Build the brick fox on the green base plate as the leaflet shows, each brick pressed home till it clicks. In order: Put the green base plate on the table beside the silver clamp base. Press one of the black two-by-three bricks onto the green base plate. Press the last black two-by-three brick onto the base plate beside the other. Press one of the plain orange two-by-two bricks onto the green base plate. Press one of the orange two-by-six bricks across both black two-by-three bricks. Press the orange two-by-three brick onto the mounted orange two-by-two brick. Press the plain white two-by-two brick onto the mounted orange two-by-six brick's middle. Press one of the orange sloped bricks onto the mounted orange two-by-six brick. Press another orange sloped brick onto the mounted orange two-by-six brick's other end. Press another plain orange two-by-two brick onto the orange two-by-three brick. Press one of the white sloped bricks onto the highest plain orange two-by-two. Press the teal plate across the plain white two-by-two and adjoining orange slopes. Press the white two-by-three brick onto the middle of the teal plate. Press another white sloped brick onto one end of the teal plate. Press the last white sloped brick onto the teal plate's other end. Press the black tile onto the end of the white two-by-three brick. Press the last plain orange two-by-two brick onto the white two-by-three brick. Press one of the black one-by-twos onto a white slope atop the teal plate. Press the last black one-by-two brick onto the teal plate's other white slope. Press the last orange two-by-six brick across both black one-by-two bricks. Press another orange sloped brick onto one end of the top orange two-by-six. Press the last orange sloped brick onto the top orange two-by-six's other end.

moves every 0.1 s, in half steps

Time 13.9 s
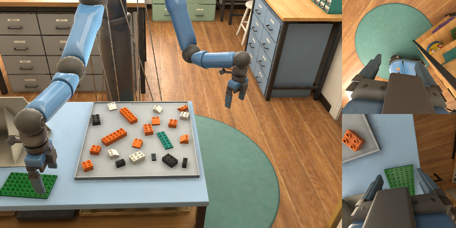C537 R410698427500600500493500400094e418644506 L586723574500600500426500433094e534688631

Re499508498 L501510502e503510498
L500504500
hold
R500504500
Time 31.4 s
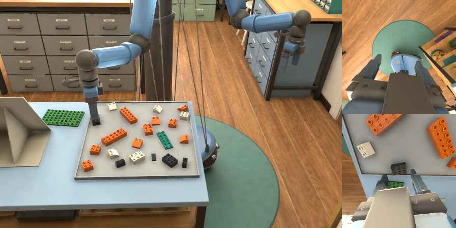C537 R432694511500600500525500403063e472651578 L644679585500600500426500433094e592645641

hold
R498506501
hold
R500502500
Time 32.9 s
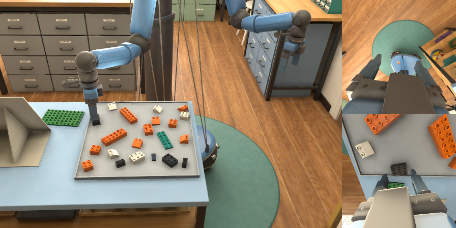C537 R431696512500600500525500403063e473652579 L644679585500600500426500433094e592645641

R506524501
R503526501
R500526500
R500526500500500500475
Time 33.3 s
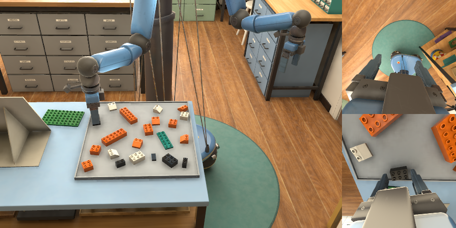C537 R432701512500600500525500403063e473652580 L644679585500600500426500433094e592645641

R500520500
R500512500
hold
hold
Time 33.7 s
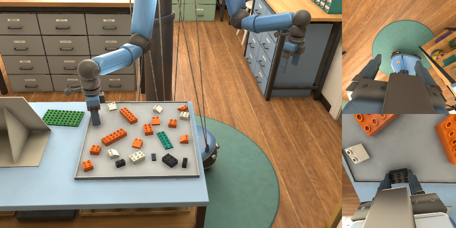C537 R432704512500600500525500403047e473652580 L644679585500600500426500433094e592645641

R498502501500500500490
R498502501500500500490
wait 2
R500484500
R498464501
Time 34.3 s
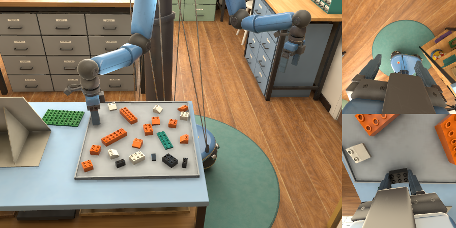C537 R432702512500600500525500403046e473652580 L644679585500600500426500433094e592645641

R488456504500504500500
R472456509499508498500
R450468515499518498500
R433484522502528499500
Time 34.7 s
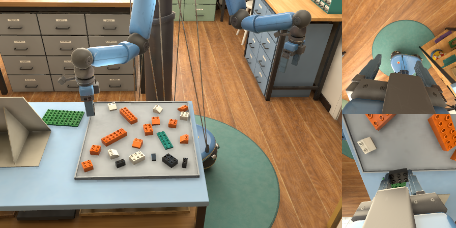C537 R426693514500600499518499402046e470651578 L644679585500600500426500433094e592645641

R423498526503534501500
R425512525501532502500
R440524519498522501500
R459532514500512500500
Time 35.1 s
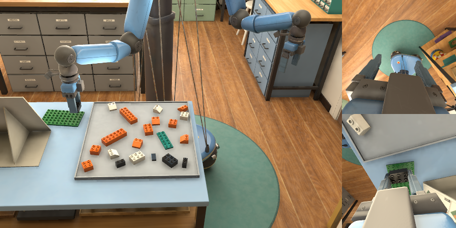C537 R410695519501600500496500400046e464649577 L644679585500600500426500433094e592645641

R478528508501506502500
R492520503
R500512500
R502508499
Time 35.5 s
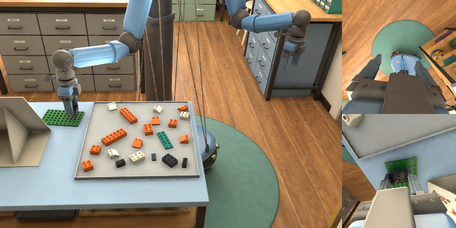C537 R407699520500600500493500400046e463649577 L644679585500600500426500433094e592645641

hold
hold
hold
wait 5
R499512498
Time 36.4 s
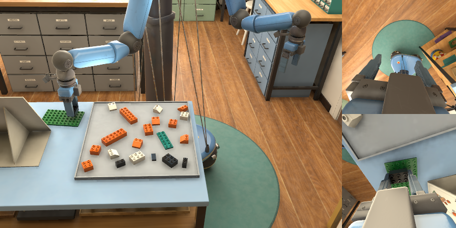C537 R408699520500600500493500400046e463649577 L644679585500600500426500433094e592645641

R499522498500502500500
R499522498
R500518500
R500518500
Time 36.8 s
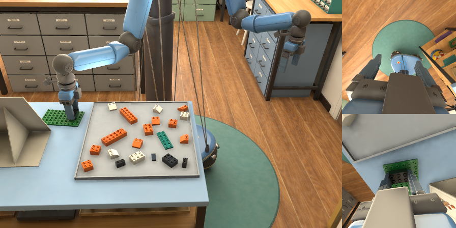C537 R408703519500600500492500400046e463649577 L644679585500600500426500433094e592645641

R500522500
R500526500
R500532500
hold
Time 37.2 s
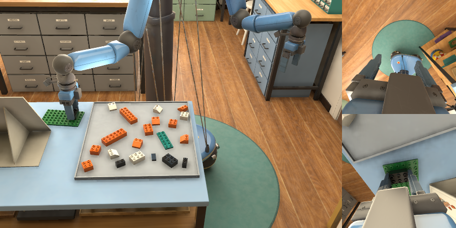C537 R408703519500600500492500400046e462649576 L645680585500600499426499433094e592645641

R500530500
R500522500
R500514500
R500512500
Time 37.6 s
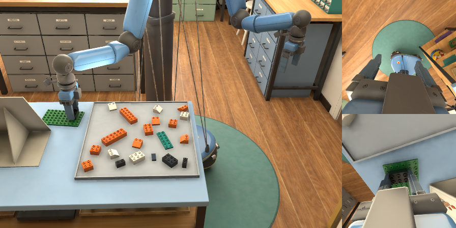C537 R407703519500600500492500400046e463649576 L644680585500600500426500433094e592645641

hold
hold
R500510500
R500508500
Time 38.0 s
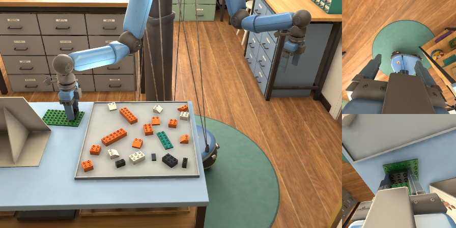C537 R407703519500600500492500400046e463649576 L644679585500600500426500433094e592645641

hold
R501506502
R503506501
hold
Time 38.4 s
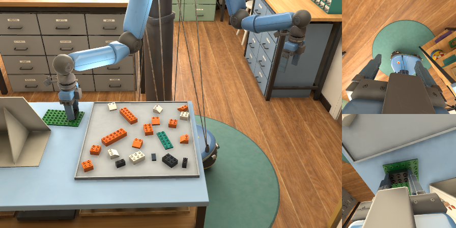C537 R408703519500600500492500400046e463649577 L644679585500600500426500433094e592645641

R500506500
R500508500
R498514501
R498522501
R498526501
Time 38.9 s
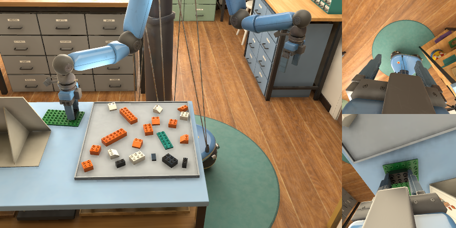C537 R408703519500600500492500400046e463649576 L644679585500600500426500433094e592645641

R500530500
R500532500
R500530500
R498522501
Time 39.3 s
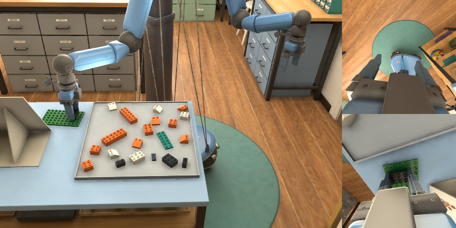C537 R408703519500600500492500400046e463649576 L645680585500600500426499433094e592645641

R498514501
R498512501
hold
hold
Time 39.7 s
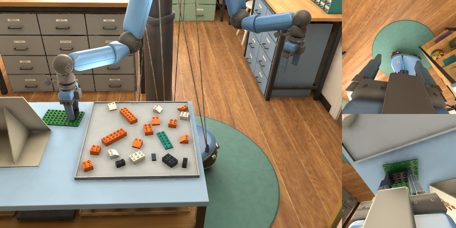C537 R408703519500600500493500400046e463649577 L644679585500600500426500433094e592645641

R500508500
hold
R500506500
hold
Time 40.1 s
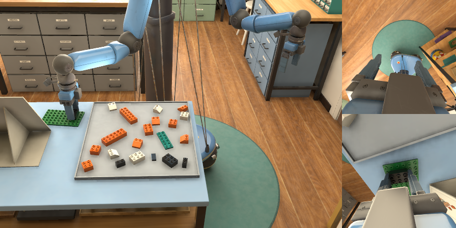C537 R408703519500600500492500400046e463649577 L644679585500600500426500433094e592645641

R503506501
hold
R500506500
R498508501
R498514501
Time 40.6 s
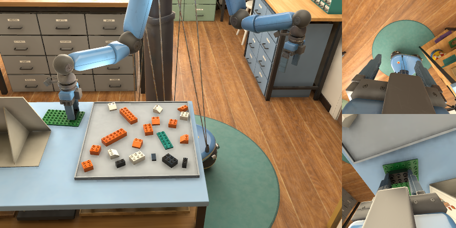C537 R408703519500600500492500400046e463649577 L644679585500600500426500433094e592645641

R498520501
R498526501
R498530501
R498532501
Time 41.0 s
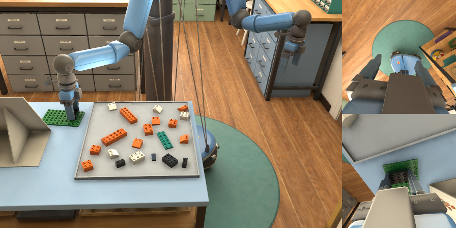C537 R408703519500600500492500400046e463649576 L645680585500600500426499433094e592645641

R498530501
R498522501
R498514501
R498512501
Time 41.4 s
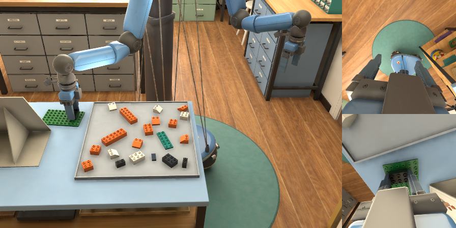C537 R408703519500600500492500400046e463649577 L644680585500600500426500433094e592645641

hold
hold
R498504501
R498494501
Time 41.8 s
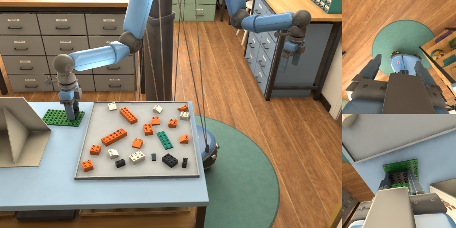C537 R408703520500600500492500400046e463649577 L644679585500600500426500433094e592645641

R499486498
R500484500
hold
R500498500
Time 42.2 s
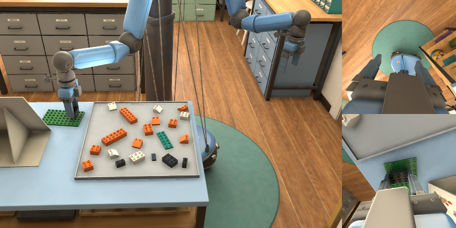C537 R408700520500600500492500400046e463649577 L644679585500600500426500433094e592645641

hold
hold
hold
hold
hold
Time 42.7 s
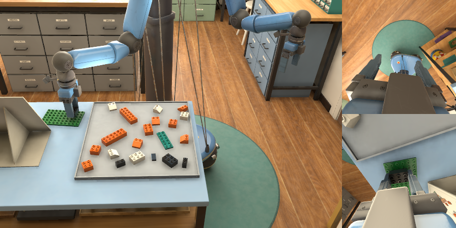C537 R408700519500600500492500400046e463649577 L644679585500600500426500433094e593645641

hold
hold
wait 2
R501510502
R501516502
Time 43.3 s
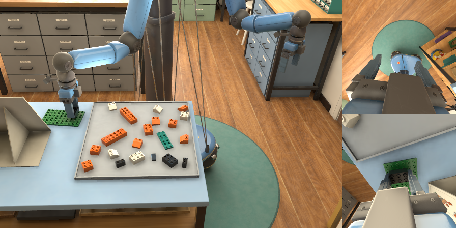C537 R408701520500600500492500400046e463649577 L644679585500600500426500433094e592645641

R501518502
R500516500
R498518501
R498520501
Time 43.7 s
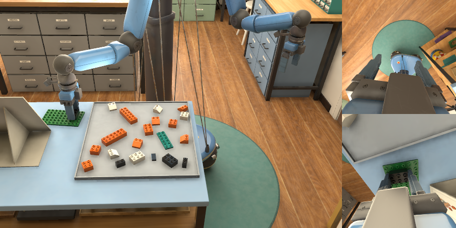C537 R408703520500600500492500400046e463649577 L644679585500600500426500433094e592645641

R500524500
R500528500
hold
hold
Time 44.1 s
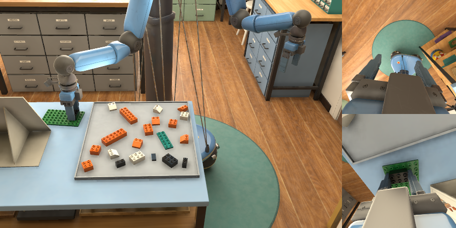C537 R408704520499600500492500400046e463649577 L644680585500600500426500433094e592645641

R500514500
R500506500
R498504501
hold
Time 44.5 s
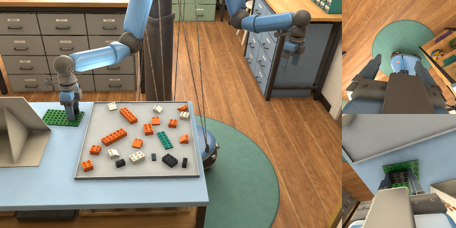C537 R408704520499600500492500400046e464650577 L644679585500600500426500433094e592645641

R501504502
hold
hold
hold
R500504500499500498510
